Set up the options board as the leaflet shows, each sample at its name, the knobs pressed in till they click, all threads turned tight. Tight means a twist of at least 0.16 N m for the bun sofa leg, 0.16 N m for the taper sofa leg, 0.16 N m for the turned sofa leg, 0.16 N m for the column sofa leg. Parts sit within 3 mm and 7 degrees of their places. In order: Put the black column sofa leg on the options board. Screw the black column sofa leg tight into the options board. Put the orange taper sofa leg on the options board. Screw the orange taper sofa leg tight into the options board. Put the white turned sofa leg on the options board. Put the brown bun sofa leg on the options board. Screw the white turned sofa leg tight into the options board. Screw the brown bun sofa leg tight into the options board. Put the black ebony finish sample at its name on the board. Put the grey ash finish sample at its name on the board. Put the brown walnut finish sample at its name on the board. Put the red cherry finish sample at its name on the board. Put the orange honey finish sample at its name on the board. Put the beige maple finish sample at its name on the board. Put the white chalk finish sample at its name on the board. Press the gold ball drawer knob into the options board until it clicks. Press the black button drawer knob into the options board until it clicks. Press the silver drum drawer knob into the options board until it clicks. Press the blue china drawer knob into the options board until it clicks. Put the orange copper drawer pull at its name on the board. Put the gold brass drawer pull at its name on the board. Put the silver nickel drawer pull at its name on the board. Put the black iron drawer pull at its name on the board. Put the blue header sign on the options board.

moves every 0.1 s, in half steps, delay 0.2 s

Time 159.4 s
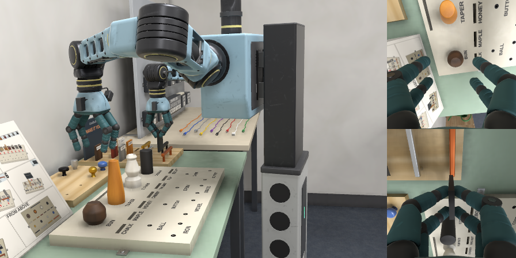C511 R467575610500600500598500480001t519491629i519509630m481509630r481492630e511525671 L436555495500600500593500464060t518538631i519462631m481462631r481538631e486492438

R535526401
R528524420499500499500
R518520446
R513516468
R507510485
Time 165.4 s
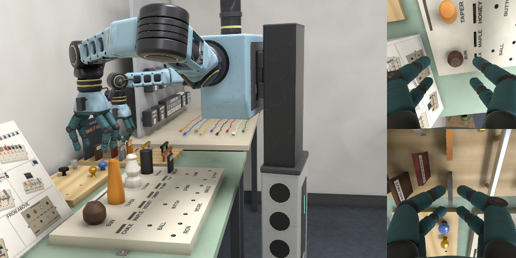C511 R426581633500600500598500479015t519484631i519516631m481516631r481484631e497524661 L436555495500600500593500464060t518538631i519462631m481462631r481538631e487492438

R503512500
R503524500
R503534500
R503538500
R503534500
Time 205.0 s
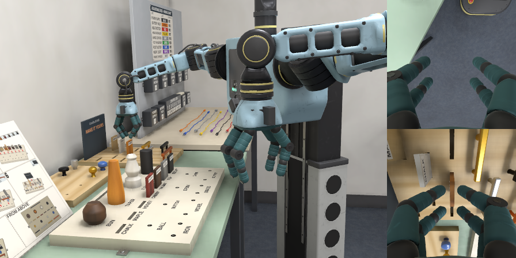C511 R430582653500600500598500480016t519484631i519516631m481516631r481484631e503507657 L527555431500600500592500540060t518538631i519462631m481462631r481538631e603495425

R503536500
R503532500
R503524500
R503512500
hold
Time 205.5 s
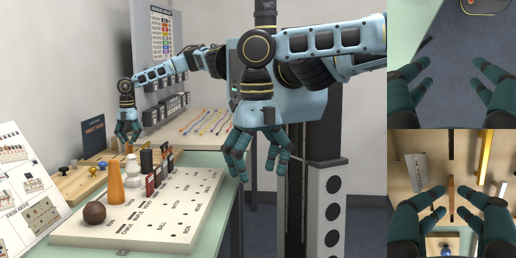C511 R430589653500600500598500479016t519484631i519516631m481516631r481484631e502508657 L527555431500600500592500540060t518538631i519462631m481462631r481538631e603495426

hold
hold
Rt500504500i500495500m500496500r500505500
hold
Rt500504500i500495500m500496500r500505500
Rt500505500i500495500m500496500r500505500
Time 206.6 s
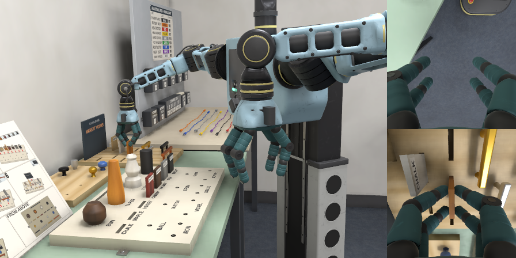C511 R430590653500600500598500479003t518490631i519509631m481510631r481491631e502508657 L527555431500600500592500540060t518538631i519462631m481462631r481538631e603495425

Rt500523486
R503496500
R503488500r500533476
R501476499
R500464500
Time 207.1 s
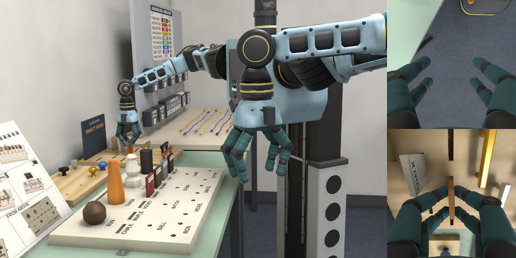C511 R430589653500600500598500479001t518491630i519509631m481509630r481492630e502508657 L527555431500600500592500540060t518538631i519462631m481462631r481538631e603495425

R502456490e513502504
R500452475
R502446448
R502442422
R507440401
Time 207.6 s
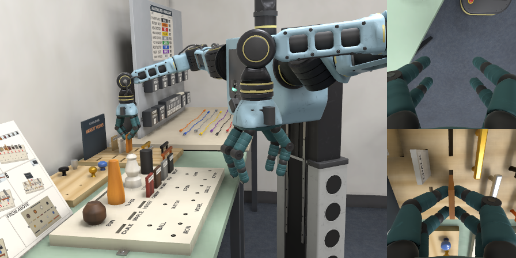C511 R430580649499600500598501479001t518491630i519509631m481509630r481492630e504508658 L527555431500600500592500540060t518538631i519462631m481462631r481538631e603495425

R510442387
R514446380
R516450376499500499500
R519454376
R521458373
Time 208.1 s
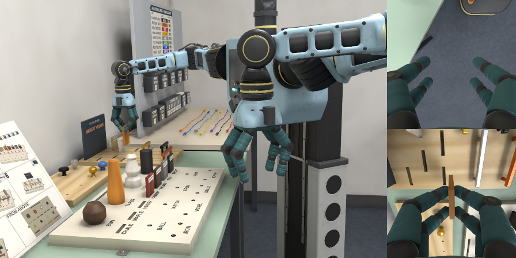C511 R432567623499600501598501479001t518491630i519509631m481509630r481492630e501507657 L527555431500600500592500540060t518538631i519462631m481462631r481538631e603495425

R523462372
R526466372
R529468372
R530472370497498497500
R533476370
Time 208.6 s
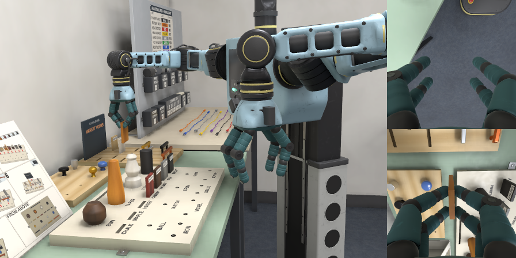C511 R436560598500600501598501479001t518491630i519509631m481509630r481492630e490510652 L527555431500600500592500540060t518538631i519462631m481462631r481538631e603495425

R533480370e417508441
R533484370499500499500e417504432
R534486372e419502423
R536490370t501522488r499534475e422504414
R537494372
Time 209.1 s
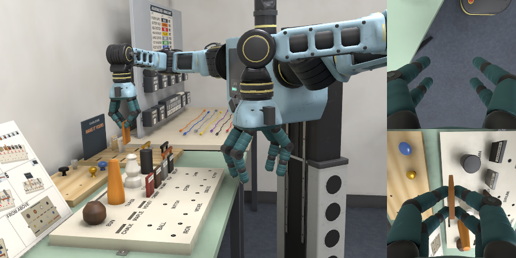C511 R443556570501600501598499479001t518491630i519509631m481509630r481492630e472512639 L527555431500600500592500540060t518538631i519462631m481462631r481538631e603495426

R537500372
R538506373
R538514373
R540522375
R540534377
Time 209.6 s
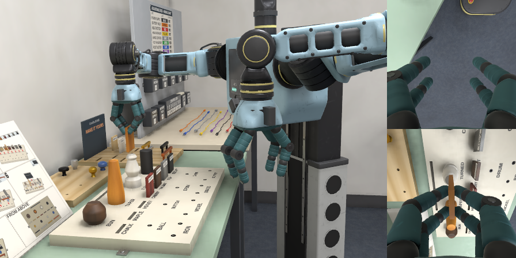C511 R451557539501600501598499479001t519491630i519509631m481509630r481492630e458513616 L527555431500600500592500540060t518538631i519462631m481462631r481538631e603495426

R538546382
R535562393
R531580408
R525588431
R516588456497498500500
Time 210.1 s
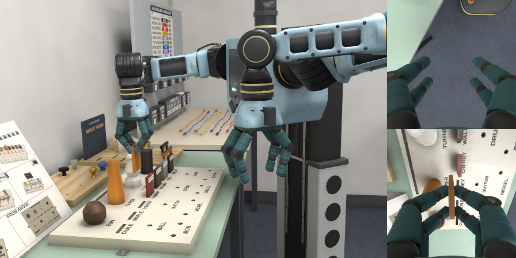C511 R458567517501600501598499479001t519491630i519509631m481509630r481492630e453518592 L527555431500600500592500540060t518538631i519462631m481462631r481538631e603495426

R509574477e505524479
R504552493e503516494
R500530500497500500500
R500516503
R500508503
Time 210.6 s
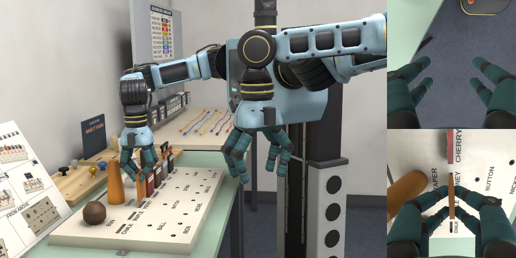C511 R460582510502600500598499480001t519491630i519509631m481509630r481492630e454524587 L527555431500600500592500540060t518538631i519462631m481462631r481538631e603495426

hold
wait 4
R501500504
R500500506
hold
hold
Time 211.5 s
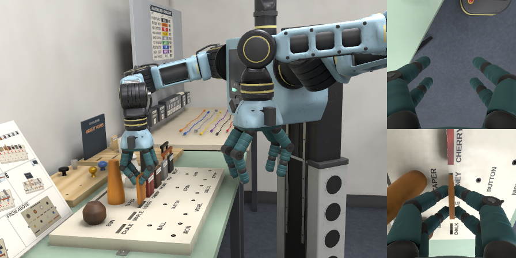C511 R460582511502600500598498480001t519491630i519509631m481509630r481492630e455524587 L527555431500600500592500540060t518538631i519462631m481462631r481538631e603495426

hold
R501500501500502500500
R501502501499504501500
R501506501499504501500t500521488i499465474m499466475
R501510504
R501512504
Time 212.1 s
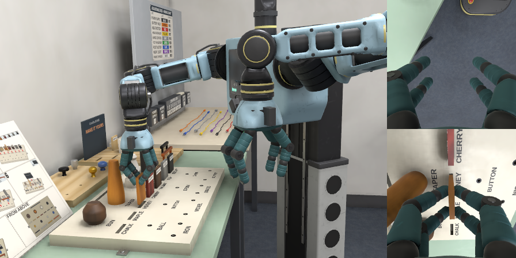C511 R460583511501600499598499479001t519491630i519509631m481509630r481492630e455524587 L527555431500600500592500540060t518538631i519462631m481462631r481538631e603495426

R500514503
R501514501
R501514501
R501514501
R501512501
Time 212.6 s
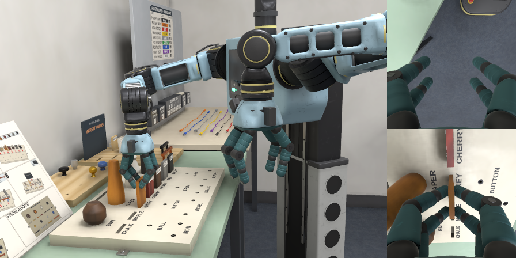C511 R460586511501600499598499478001t519491630i519509631m481509630r481492630e455526587 L527555431500600500592500540060t518538631i519462631m481462631r481538631e603495426

R500510503
R500508503
hold
hold
hold
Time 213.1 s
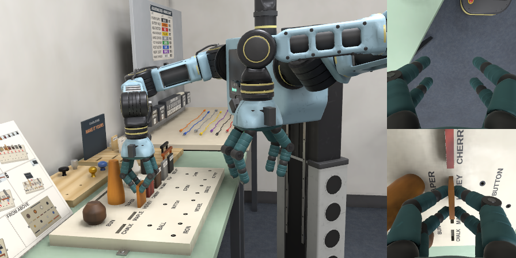C511 R460588511501600499598499478001t519491630i519509631m481509630r481492630e455527587 L527555431500600500592500540060t518538631i519462631m481462631r481538631e603495426

Rt500516492i499472482m499473483r499527482
Rt500506498i500490496m500490496r500510496
Rt500499500i500501500m500501500r500499500
Rt500497500i500503500m500503500r500497500
R501494501t500496500i500504500m500504500r500496500
R503488503
R503474503t500499500i500503500r500497500
R501464504t500499500r500497500
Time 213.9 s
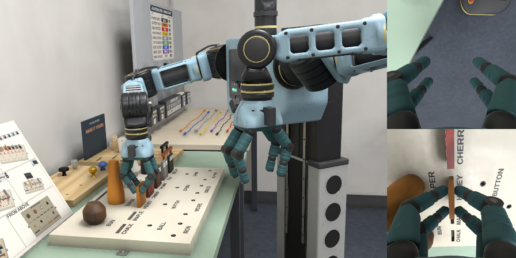C511 R460588511501600499598499478009t519487630i519512631m481513631r481488631e455526587 L527555431500600500592500540060t518538631i519462631m481462631r481538631e603495426

R500450508t500498500i500502500m500501500
R497440520m500501500r500498500
R490436547t500498501m500501500
R482436573501500501500i500501500m500501500
R473446601
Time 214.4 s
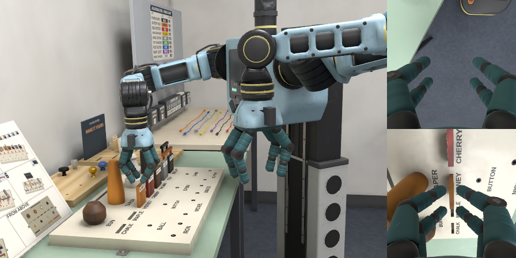C511 R460577513501600499598499478015t519484631i519515631m481515631r481484631e454522591 L527555431500600500592500540060t518538631i519462631m481462631r481538631e603495426

R469460620501500504500
R466474631
R466484634501500504500
R464492635503500503500
R464498635503500503500
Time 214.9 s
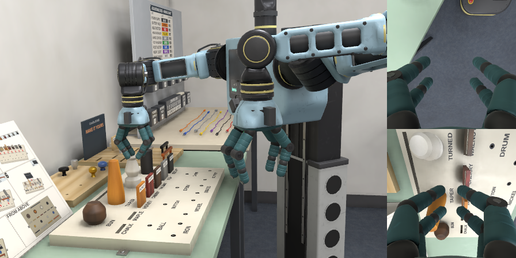C511 R453569538498600499598502478016t519484631i519516631m481516631r481484631e458518615 L527555431500600500592500540060t518538631i519462631m481462631r481538631e603495426

R464502635504500504500
R464506635
R463508637504500504500
R462510635503500506500
R463510634
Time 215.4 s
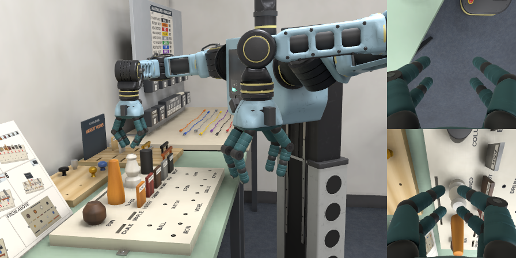C511 R446569564496600500598504478016t519484631i519516631m481516631r481484631e472515639 L527555431500600500592500540060t518538631i519462631m481462631r481538631e603495426

R464512632503500506500
R464512632503500506500
R464512632503500506500
R462514632503500506500
R462514632503500506500
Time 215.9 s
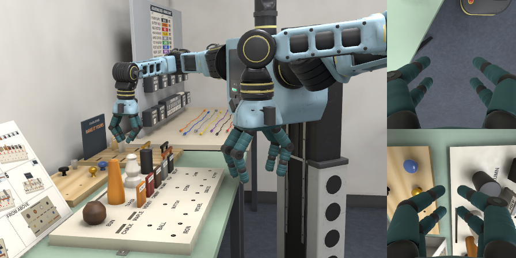C511 R436572595492600501597508479016t519484631i519516631m481516631r481484631e490510652 L527555431500600500592500540060t518538631i519462631m481462631r481538631e603495426

R463514631503500506500e551492520
R463514631503500506500e541496516
R463514631e532496510
R463514631503500506500e521498507
R463514631
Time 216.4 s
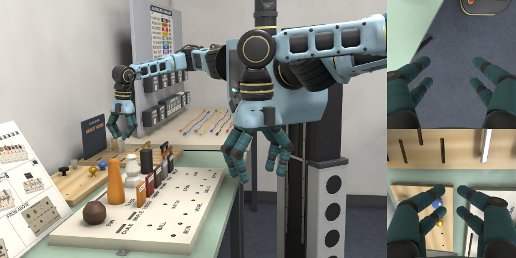C511 R428575621489599502597511479016t519484631i519516631m481516631r481484631e501508657 L527555431500600500592500540060t518538631i519462631m481462631r481538631e603495426

R462514630503500506500
R463514631
R462512630503500506500
R463512628
R464510624
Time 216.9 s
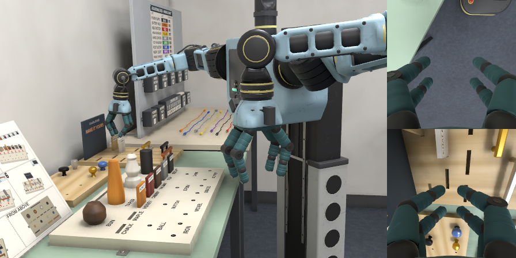C511 R420578649487599502597514479016t519484631i519516631m481516631r481484631e501508657 L527555431500600500592500540060t518538631i519462631m481462631r481538631e603495426

R469508609
R473506590
R482506565
R488506542
R494504520
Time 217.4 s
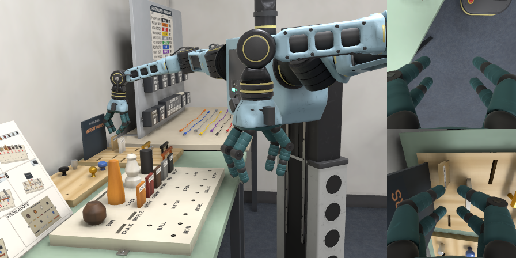C511 R413580674485599502597515479016t519484631i519516631m481516631r481484631e493511654 L527555431500600500592500540060t518538631i519462631m481462631r481538631e603495426

hold
hold
hold
hold
hold
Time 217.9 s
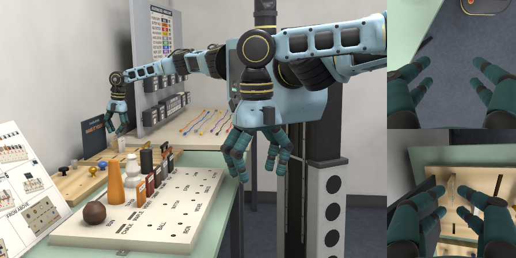C511 R411581678485599503597515479016t519484631i519516631m481516631r481484631e491511653 L527555431500600500592500540060t518538631i519462631m481462631r481538631e603495426

R503498497
hold
R503498497
R503498497
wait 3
R499510501
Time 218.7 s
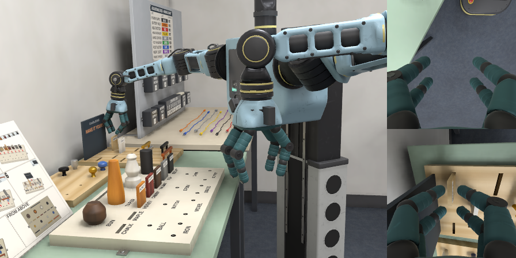C511 R412581677485599503597516479016t519484631i519516631m481516631r481484631e491511653 L527555431500600500592500540060t518538631i519462631m481462631r481538631e603495425

R494522503
R493534501
R496538501501500501500
R499532501
R501524501
hold
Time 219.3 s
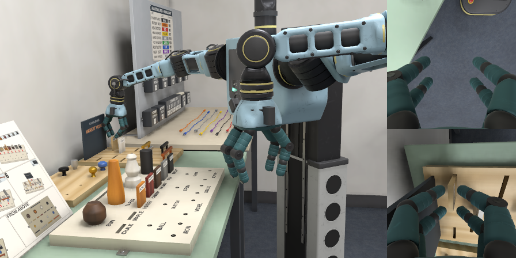C511 R410588678485599503597516479016t519484631i519516631m481516631r481484631e488513651 L527555431500600500592500540060t518538631i519462631m481462631r481538631e603495426

R501504499
hold
hold
R503498500
hold
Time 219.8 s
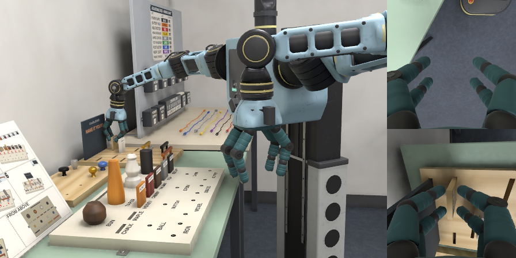C511 R410590678484599504597516479016t519484631i519516631m481516631r481484631e488514651 L527555431500600500592500540060t518538631i519462631m481462631r481538631e603495426

hold
hold
R503498500
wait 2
Rt500506500i500495500m500496500r500505500
hold
Rt500506500i500495500m500496500r500505500
R503498500t500506500i500495500m500496500r500505500
Rt500502500i500499500m500496500r500505500
Rt500502499i500498499m500499500r500501500
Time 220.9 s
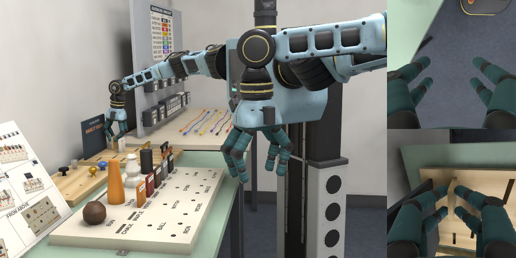C511 R410590678484599504597516479005t519490632i519512632m481512631r481489631e488514651 L527555431500600500592500540060t518538631i519462631m481462631r481538631e603495426

Rt500511494i500483492m500485493r500514493
Rt500520489i500470482m500472483r500527483
Rt500525485i500463474m500464475r500535475
Rm500466476
R501494499
R501486499i500465475r500533476
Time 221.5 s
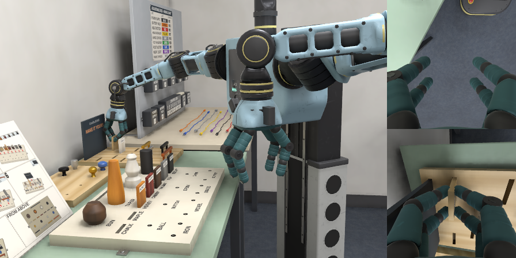C511 R410590678485599504597516479001t519492630i519510631m481510630r481492630e488514651 L527555431500600500592500540060t518538631i519462631m481462631r481538631e603495425

R503476500
R503464500
R503452494
R506440489
R512432469
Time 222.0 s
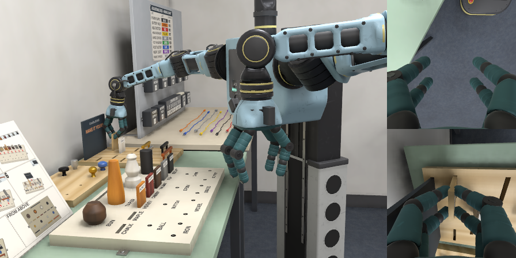C511 R410585678484599504597516479001t519492630i519510631m481509630r481492630e490512652 L527555431500600500592500540060t518538631i519462631m481462631r481538631e603495425

R522428442
R531432414499500499500e552486525
R540440394e552488519
R543452380e546494516
R544460376499498496500e535494510
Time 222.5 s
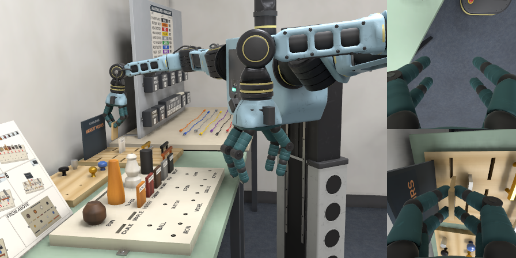C511 R416570662484599504596516479001t519492630i519510631m481509630r481492630e499509656 L527555431500600500592500540060t518538631i519462631m481462631r481538631e603495425

R544468373e523494506
R545472372e516498504
R547476370
R544478370497500497500
R544480370
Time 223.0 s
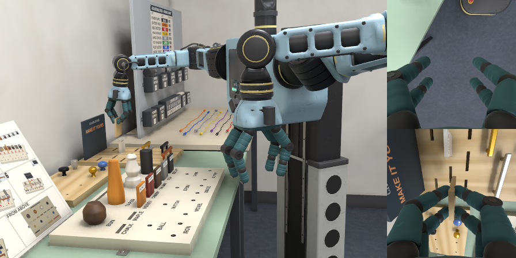C511 R424563638485599504597515480001t519492630i519510631m481509630r481492630e505508658 L527555431500600500592499540060t518538631i519462631m481462631r481538631e603495425

R544484370497500494500
R544484370
R543486369
R544486368
R543488366497498497500
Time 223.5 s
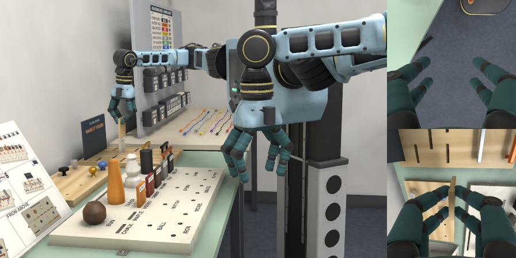C511 R433559610487599504597513480001t519492630i519510631m481509630r481492630e499508656 L527555431500600500592500540060t518538631i519462631m481462631r481538631e603495425

R541488368496498496500
R540488369
R540490369
R540490369499500496500e403510429
R538492368e403502418
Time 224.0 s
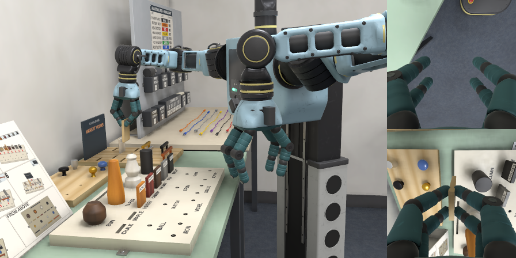C511 R441557582488599503597512480001t519492630i519510631m481509630r481492630e483511648 L527555431500600500592500540060t518538631i519462631m481462631r481538631e603495425

R537492369e409502407
R536494368497500497500
R534494369
R533496367
R531498369
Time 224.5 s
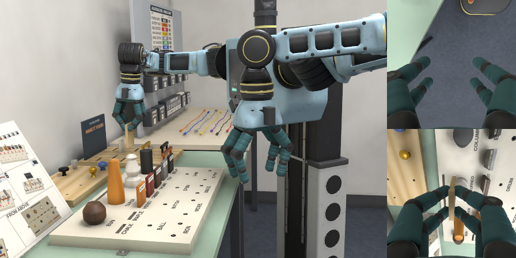C511 R449555550491600503597510480001t519492630i519510631m481509630r481492630e463512627 L527555431500600500592500540060t518538631i519462631m481462631r481538631e603495426

R530502367497500497500
R529506369
R526512369
R523518369
R519530370497498500500e500500377
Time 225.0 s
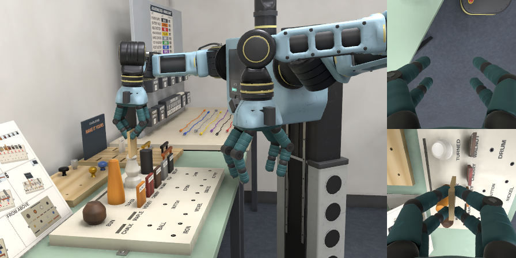C511 R454556524492600503598508480001t519492630i519510631m481509630r481492630e453513599 L527555431500600500592500540060t518538631i519462631m481462631r481538631e603495426

R514542374e510508381 Le499502499
R510560387
R505578405497500500500
R502592431t500523487m500466476
R499590459497500500500
